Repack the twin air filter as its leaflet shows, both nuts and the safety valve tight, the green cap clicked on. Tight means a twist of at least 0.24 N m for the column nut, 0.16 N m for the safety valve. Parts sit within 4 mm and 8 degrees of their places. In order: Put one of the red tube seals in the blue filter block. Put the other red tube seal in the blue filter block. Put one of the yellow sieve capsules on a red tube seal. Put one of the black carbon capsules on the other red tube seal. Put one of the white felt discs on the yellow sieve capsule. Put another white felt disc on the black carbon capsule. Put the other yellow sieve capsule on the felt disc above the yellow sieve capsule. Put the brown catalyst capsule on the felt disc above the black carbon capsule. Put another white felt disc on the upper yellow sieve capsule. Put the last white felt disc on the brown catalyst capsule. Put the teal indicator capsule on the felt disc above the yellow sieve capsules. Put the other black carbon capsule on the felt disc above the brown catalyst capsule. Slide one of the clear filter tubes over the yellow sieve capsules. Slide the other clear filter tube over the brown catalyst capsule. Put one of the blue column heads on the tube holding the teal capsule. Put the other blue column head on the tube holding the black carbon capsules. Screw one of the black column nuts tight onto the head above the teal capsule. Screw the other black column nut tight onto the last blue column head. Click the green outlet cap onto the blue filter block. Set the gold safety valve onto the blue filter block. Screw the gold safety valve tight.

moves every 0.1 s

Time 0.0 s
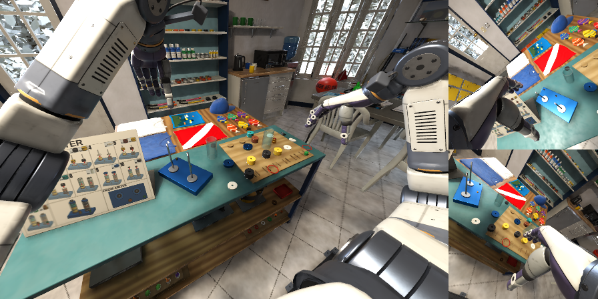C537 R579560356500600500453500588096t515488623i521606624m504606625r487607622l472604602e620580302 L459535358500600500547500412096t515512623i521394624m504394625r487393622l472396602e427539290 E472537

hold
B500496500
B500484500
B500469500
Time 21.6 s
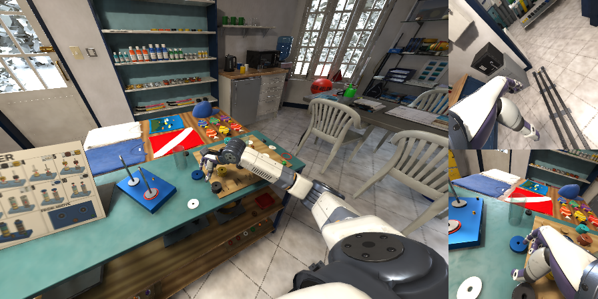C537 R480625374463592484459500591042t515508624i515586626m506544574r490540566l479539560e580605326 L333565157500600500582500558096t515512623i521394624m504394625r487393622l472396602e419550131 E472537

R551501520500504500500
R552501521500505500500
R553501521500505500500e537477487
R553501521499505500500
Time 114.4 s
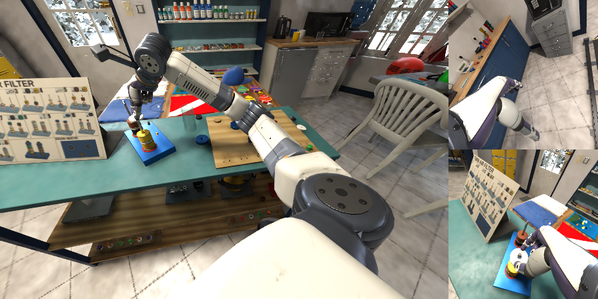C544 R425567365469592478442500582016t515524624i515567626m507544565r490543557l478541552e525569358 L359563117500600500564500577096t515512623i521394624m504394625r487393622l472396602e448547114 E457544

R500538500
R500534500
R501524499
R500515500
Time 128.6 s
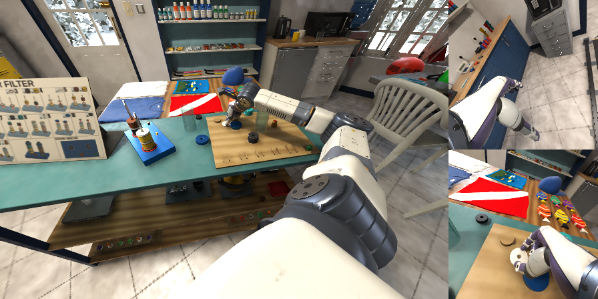C544 R503606413467594500502500600015t515525624i515567626m506543568r490540559l479540554e588570342 L358563117500600500564500577096t515512623i521394624m504394625r487393622l472396602e448547114 E457544

R486467497t501508499i501491498m500500497r500501498l500501498
R477461494t500507499i500493498m500501498e477508514
R468460492r499502499l500501499
R463461491l500501500
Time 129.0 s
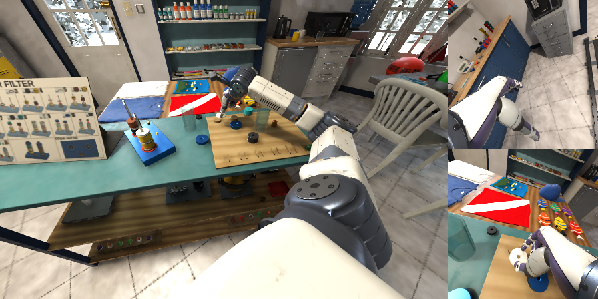C544 R497593412467594501502500600015t515524625i515566625m506544565r490541558l479541552e580573348 L358563117500600500564500577096t515512623i521394624m504394625r487393622l472396602e448547114 E457544

R462463490500499499500t501507499i501494499
R461463490t501505499i501495499
R462464490t500500501i500502502m500499510r500498509l501498508
R474477493t500500501i500502500m500499509r500498508l501498507
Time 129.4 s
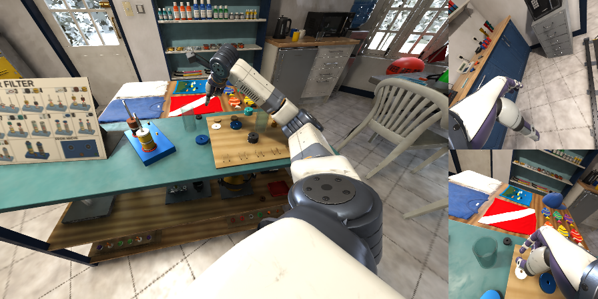C544 R481578407467595500501500600002t516534623i516558624m506544565r490542558l478541553e561575355 L358563117500600500564500577096t515512623i521394624m504394625r487393622l472396602e448547114 E457544

Rt499497501i499504501m500500507r500499506
R500500500t499499500
Ri499501501l500500501
hold
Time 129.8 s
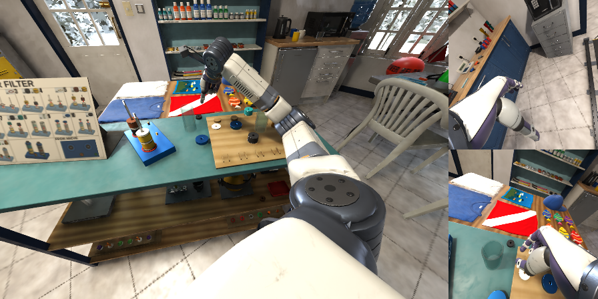C544 R477574406468595500501500600006t515531624i515563625m507543574r490540566l479539559e557574356 L358563117500600500564500577096t515512623i521394624m504394625r487393622l472396602e448547114 E457544

hold
R503505499500497499500t501491500i500509500
R507511498500493499500t501480500i500520500
R511519497501487498500t500482500
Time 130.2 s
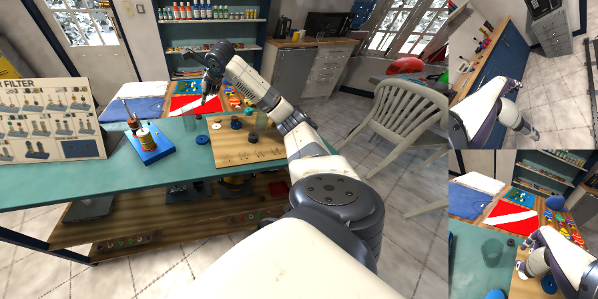C544 R478576406469595499497500600020t515523624i515572626m507543574r490540566l479539560e560575355 L359563117500600500564500577096t515512623i521394624m504394625r487393622l472396602e448547114 E457544

R514525496501483497500
R517529495501481496500
R517530495501481496500
R516529495501481497500
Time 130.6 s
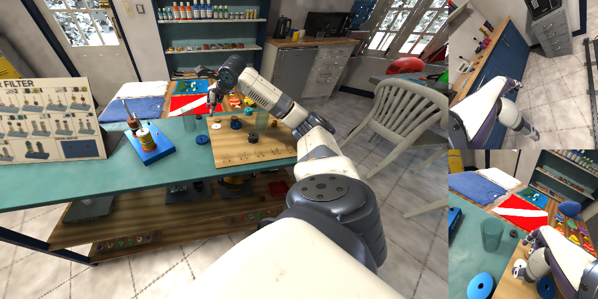C544 R485587404475597493472499596036t515512624i515582626m507543574r490540566l479539560e572576351 L358563117500600500564500577096t515512623i521394624m504394625r487393622l472396602e448547114 E457544

R515527495501482497500
R512520496500486498500
R508513497500491498500
R504507499500495499500
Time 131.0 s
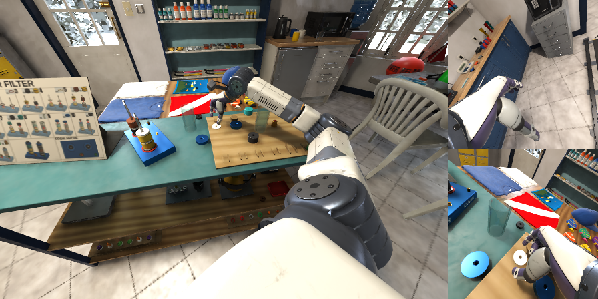C544 R490596402480597489453500588036t515511624i515582626m507543574r490540566l479539560e580574347 L358563117500600500564500577096t515512623i521394624m504394625r487393622l472396602e448547114 E457544

hold
hold
hold
R500508505
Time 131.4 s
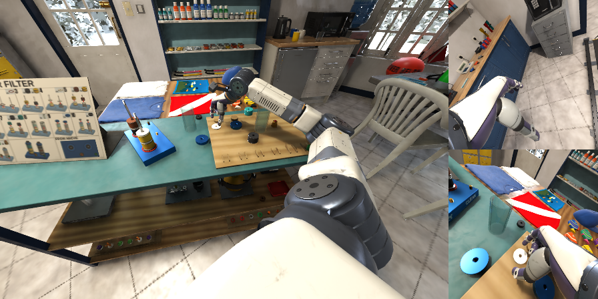C544 R490597402480597489451500587036t515511624i515582626m507543574r490540566l479539560e581574347 L358563117500600500564500577096t515512623i521394624m504394625r487393622l472396602e448547114 E457544

R500516511
R500521514
R501521513
R501518508
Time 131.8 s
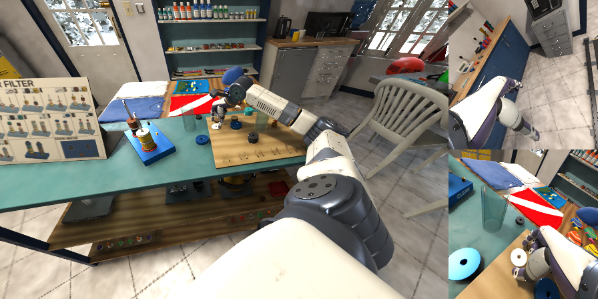C544 R490604407480597489451500587036t515511624i515582626m507543574r490540566l479539560e579577347 L359563117500600500564500577096t515512623i521394624m504394625r487393622l472396602e448547114 E457544

R500514504
R500507501
R500503500
hold
hold
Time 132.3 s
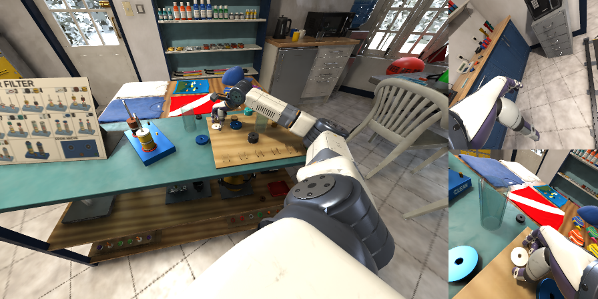C544 R490608408480597489451500587036t515511624i515582626m507543574r490540566l479539560e579578346 L358563117500600500564500577096t515512623i521394624m504394625r487393622l472396602e448547114 E457544

R500500500
R500501500
R500502500
hold
R500502500
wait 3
Rt500506501i500489500
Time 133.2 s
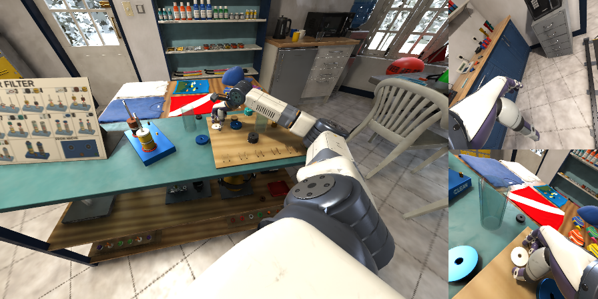C544 R490608408480597489451500587036t515511624i515582626m507543574r490540566l479539560e579578346 L358563117500600500564500577096t515512623i521394624m504394625r487393622l472396602e448547114 E457544

Rt500506500
Ri500495500
Rt500502500i500498500
Rt500505500i500494499m500500499r500500499l500500498
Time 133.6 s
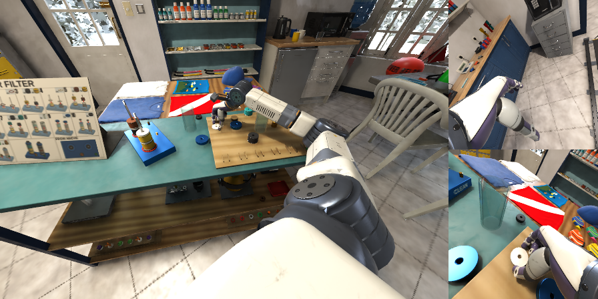C544 R490608408480597489451500587029t515515624i515573626m507543574r490540566l479539560e579578347 L358563117500600500564500577096t515512623i521394624m504394625r487393622l472396602e448547114 E457544

Rt500506500i500493499m500500497r500500497
Rt500507499l501500497
Rt500507499i500495499m500500497r500500497
Rm500500497r500500497l501501498
Rt500507499i501495499m500500497l500500498
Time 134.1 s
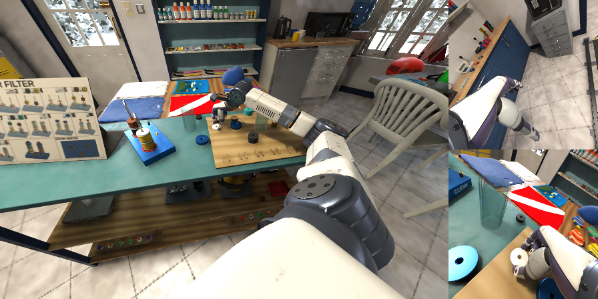C544 R490608408481597489451500587026t515515624i515570625m507543570r490540562l479539557e579578347 L358563117500600500564500577096t515512623i521394624m504394625r487393622l472396602e448547114 E457544

R500501501m500500497r500501498l500500498
R500500501m500501498r500501498l500501498
R499498501
R499496500
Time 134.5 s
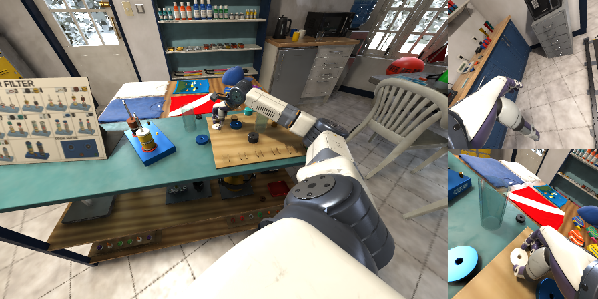C544 R490607408481597489451500587024t515517624i516569625m507544567r490541559l478541554e579578346 L358563117500600500564500577096t515512623i521394624m504394625r487393622l472396602e448547114 E457544

R500494500
R500494500t500504500
R500495500
Rt500500501i499506501m500497505r500498504l501497504
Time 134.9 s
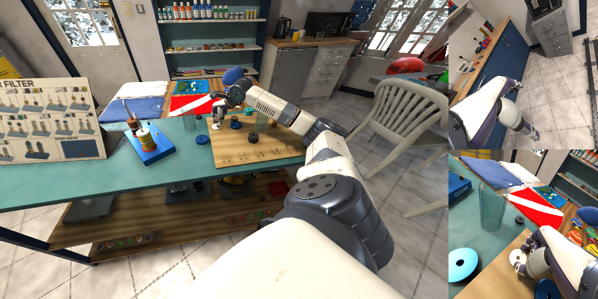C544 R490606408480597489451500587017t515523624i516566624m507544567r490541559l478541554e579578347 L358563117500600500564500577096t515512623i521394624m504394625r487393622l472396602e448547114 E457544

hold
Rm499500506
Rr500500502l500500502
Rm500501502r500500502
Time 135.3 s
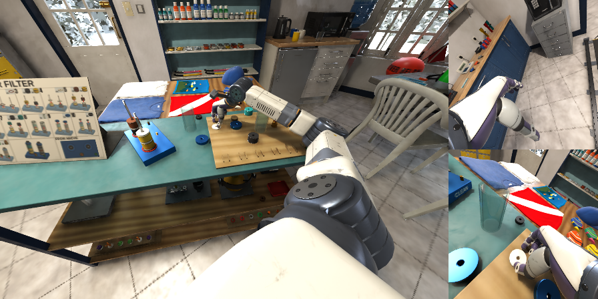C544 R490605408480597489451500587019t515522624i515571625m506542573r490539563l479538557e579578347 L358563117500600500564500577096t515512623i521394624m504394625r487393622l472396602e448547114 E457544

Rt500495501i500504501m500501501
Rt500485502i500518502r500501501l500501501
Rt500474500i500523501r500501501
Rt500473498i500521499r500501501
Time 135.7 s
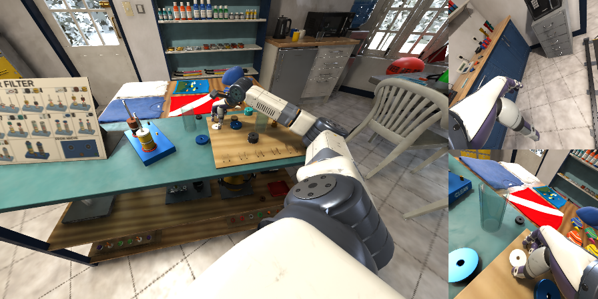C544 R490605408480597489451500587044t515507626i515589627m506544574r490540565l479539559e579578347 L358563117500600500564500577096t515512623i521394624m504394625r487393622l472396602e448547114 E457544

Ri500513497
Rt500491498i500510497
hold
hold
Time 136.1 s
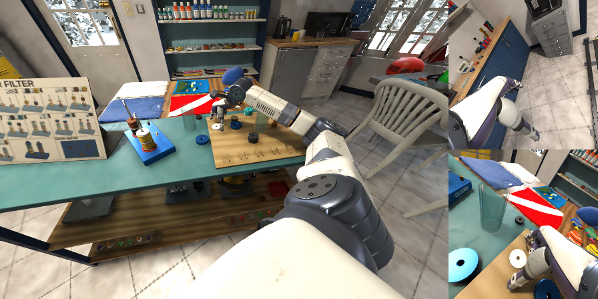C544 R490605408480597489451500587070t515489623i515604624m506544574r490540566l479539559e579578347 L358563117500600500564500577096t515512623i521394624m504394625r487393622l472396602e448547114 E457544

Rt500508501i500490501
Rt500511501
Rt500513500i500488499
Rt500511495i500489490
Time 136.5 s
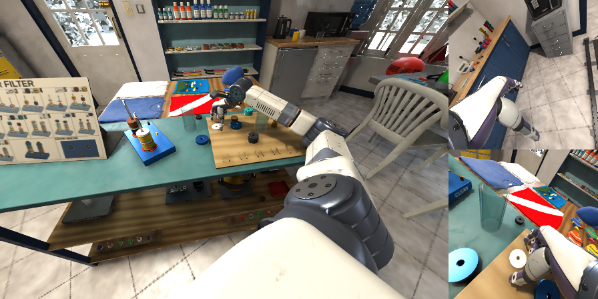C544 R490605408480597489451500587053t515500624i515592625m506544574r490540566l479539559e579578347 L358563117500600500564500577096t515512623i521394624m504394625r487393622l472396602e448547114 E457544

Rt500511489i501487484
Rt501512486i501492489
Rt500505498i500498501m500500499r500500499l500500499
Rt500502495i500499496m500500501r500500501l501500500
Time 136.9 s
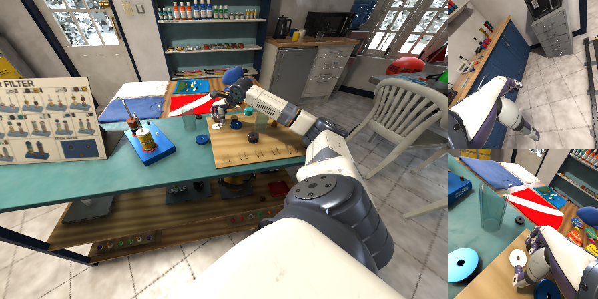C544 R490605408480597489451500587033t516514612i516580611m506544574r490540566l479539559e579578347 L358563117500600500564500577096t515512623i521394624m504394625r487393622l472396602e448547114 E457544

Rt500501496i500499498m500500501r500500501
Rt499499496i499502498l500500501
Rt499500500i499500500m500500499
Rt499499499i500500498m500500499
Rt500501500i500499500r500500499
Rt500503500i500497500m500500497r500500497l501500498
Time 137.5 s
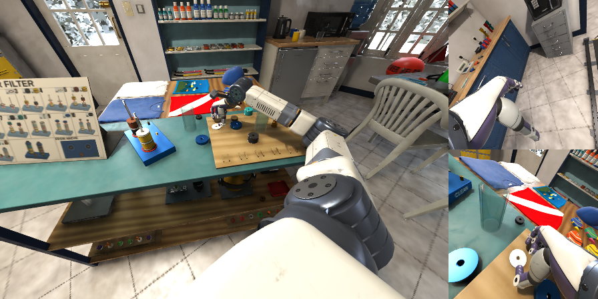C544 R490605408480597489451500587032t515514610i515579610m506544574r490540566l478539560e579578347 L358563117500600500564500577096t515512623i521394624m504394625r487393622l472396602e448547114 E457544

Rt501500500i500500499m500500501r500500499l501500500
Rt500502500i500498499m500499500l500500499
Ri500498499m500500498r500500498l500500498
Rm500500497r500500497
Rm500500497r500500497l501500497
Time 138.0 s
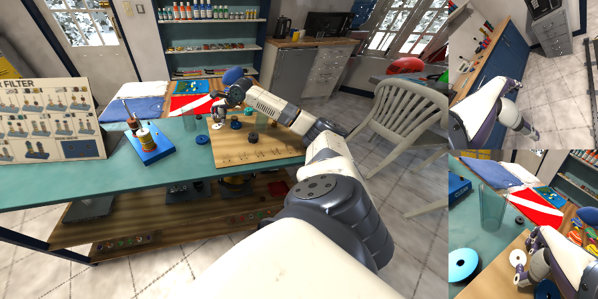C544 R490605408480597489451500587028t515516610i516576609m506544571r490540563l479539557e579578347 L358563117500600500564500577096t515512623i521394624m504394625r487393622l472396602e448547114 E457544

Rt501499497i500502499m500500503r500500502l500500502
R500503500498500502500r500500502l500500502
R500506499496500504500i500502499r500500502
R500509499495500505500r500500502l500500501
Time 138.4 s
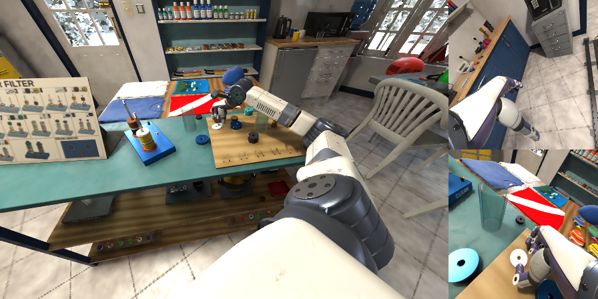C544 R490606407478597486451501587030t516516607i516578608m506543574r490540564l479539558e579578346 L358563117500600500564500577096t515512623i521394624m504394625r487393622l472396602e448547114 E457544

R500509500495499505500
R500508500496499504500
R500508500
R500506499
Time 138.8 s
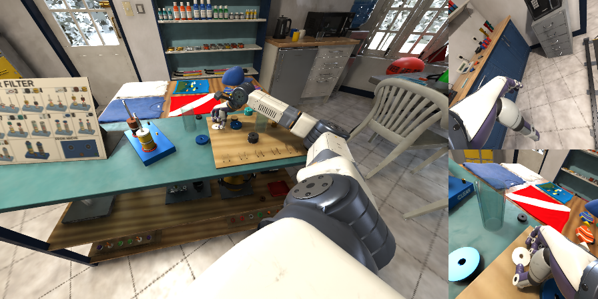C544 R490610407473594481450503587030t516516607i516578607m506544574r490540566l479539559e580579346 L358563117500600500564500577096t515512623i521394624m504394625r487393622l472396602e448547114 E457544

hold
hold
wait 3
R500501500
R500502500
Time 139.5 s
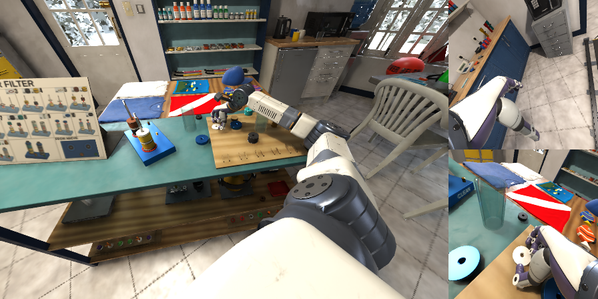C544 R490610407473594481450503587030t516516607i516578607m506544574r490540566l479539559e580579345 L358563117500600500564500577096t515512623i521394624m504394625r487393622l472396602e448547114 E457544

hold
R500502500
hold
R500502500
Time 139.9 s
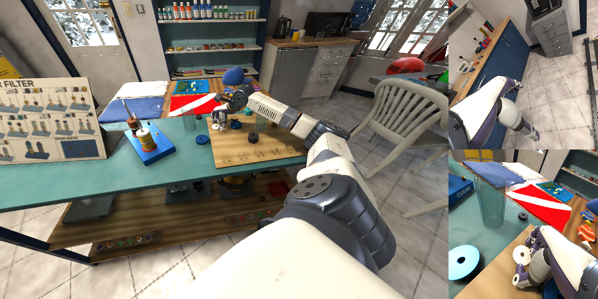C544 R490611407473594481450503587030t516516607i516578607m506544574r490540566l479539559e580579345 L358563117500600500564500577096t515512623i521394624m504394625r487393622l472396602e448547114 E457544

hold
hold
hold
R500501500500499500500
R500501500500496500500
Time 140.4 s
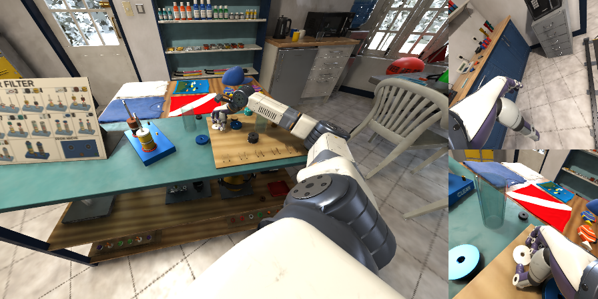C544 R490612407473594481449503586030t516516607i516578607m506544574r490540566l479539559e580579345 L358563117500600500564500577096t515512623i521394624m504394625r487393622l472396602e448547114 E457544

R499502501500492500500
R499502501500488500500
R499502501500487500500
R499501500499490500500
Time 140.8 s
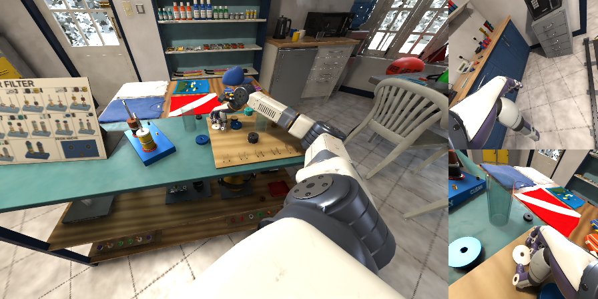C544 R490612407476595478437502577030t516516607i516578607m506544574r490540566l479539559e579581346 L358563117500600500564500577096t515512623i521394624m504394625r487393622l472396602e448547114 E457544

R499502500499494500500
hold
R500502500500498499500r499501501
hold
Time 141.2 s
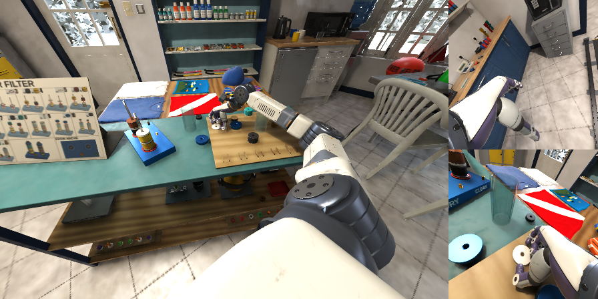C544 R490612407478595477433503575030t516516607i516578607m506544574r490540566l479539559e577581347 L358563117500600500564500577096t515512623i521394624m504394625r487393622l472396602e448547114 E457544

R499501500
hold
R500502500
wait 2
Rt500505499i500495500
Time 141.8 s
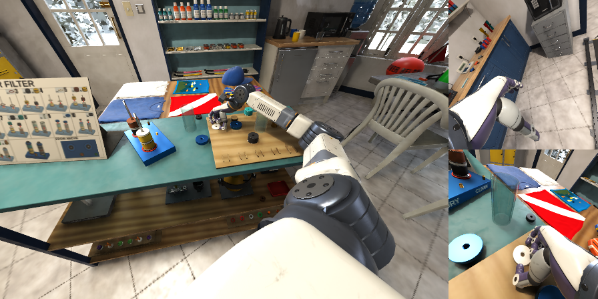C544 R490612407478595477433503574030t516516607i516578607m506544574r489541566l478539559e577581347 L358563117500600500564500577096t515512623i521394624m504394625r487393622l472396602e448547114 E457544

Rr501500500
Rt501505499i501495500
Rt500499500i500499500
Rt500501500i500497499m500500499r500500499
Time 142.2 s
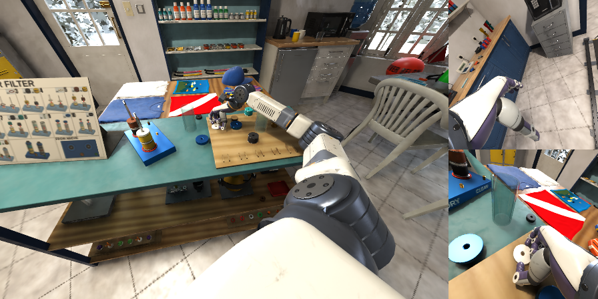C544 R490612407478595477433503574025t516519606i516574608m506544574r490541566l478539559e577581347 L358563117500600500564500577096t515512623i521394624m504394625r487393622l472396602e448547114 E457544

Rt500503500i501496499m500500497r500500497l501500497
Rt500504499
Rm500500497r500500497
Rt500504499m500500497r500500497l500500498
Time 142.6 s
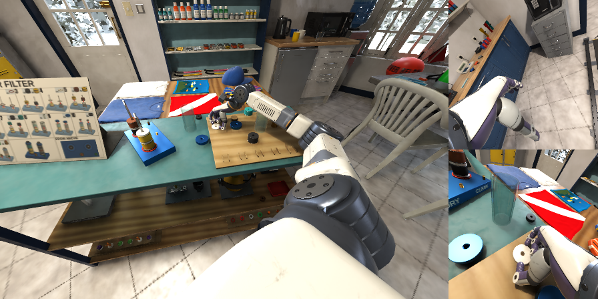C544 R490612407478595477433503574024t516519607i517574607m506544570r490541563l479539556e577581347 L358563117500600500564500577096t515512623i521394624m504394625r487393622l472396602e448547114 E457544

Ri500496499m500500497r500500497l500500498
Rm500500497r500500497l500501498
hold
Rm500500497r500501498l500501498
hold
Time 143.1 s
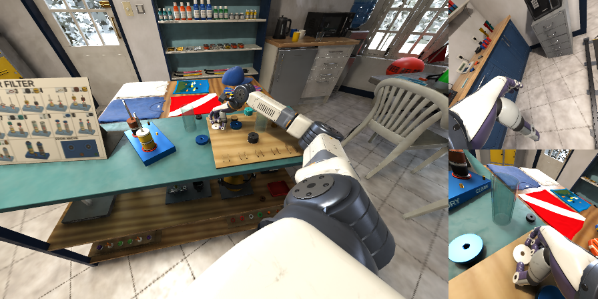C544 R490612407478595477433503574024t516519607i517574607m506544566r490541559l479540554e577581347 L358563117500600500564500577096t515512623i521394624m504394625r487393622l472396602e448547114 E457544

R500501500
R500499500m500501499r499501498l500501499
R500496500
R500493500
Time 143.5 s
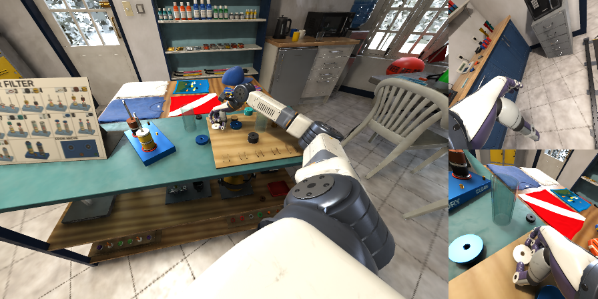C544 R490611407478595476433503574025t516519607i517574607m506545564r490542557l478541552e577581347 L358563117500600500564500577096t515512623i521394624m504394625r487393622l472396602e448547114 E457544

R500491501
R500490501
R500491500
R500492500
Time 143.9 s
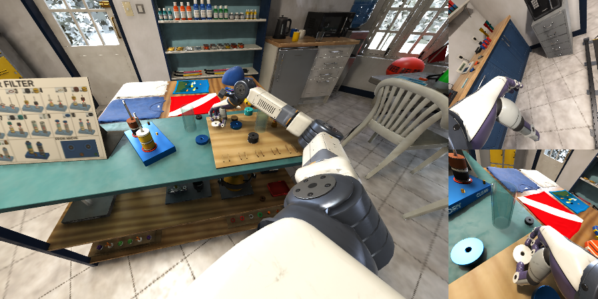C544 R490607407478595476433503574025t516519607i517574607m506545564r490542557l478541552e577580347 L358563117500600500564500577096t515512623i521394624m504394625r487393622l472396602e448547114 E457544

R500495500
R500497500
hold
hold
hold
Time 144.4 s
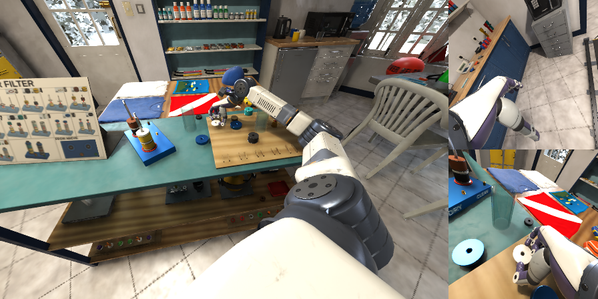C544 R490606407478595476433503574025t516519607i517574607m506545564r490542557l478541552e577580347 L358563117500600500564500577096t515512623i521394624m504394625r487393622l472396602e448547114 E457544

R498489500
R494476499
R484465496
R474459493500500501500
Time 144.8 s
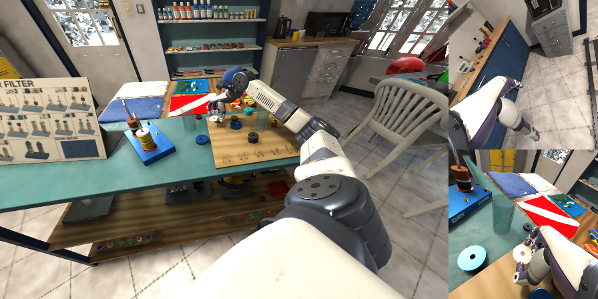C544 R487598406478595476433503574025t516519607i517574607m506545564r490542557l478541552e573579349 L358563117500600500564500577096t515512623i521394624m504394625r487393622l472396602e448547114 E457544

R465458491
R461458491
R459460491499501500500
R458461490
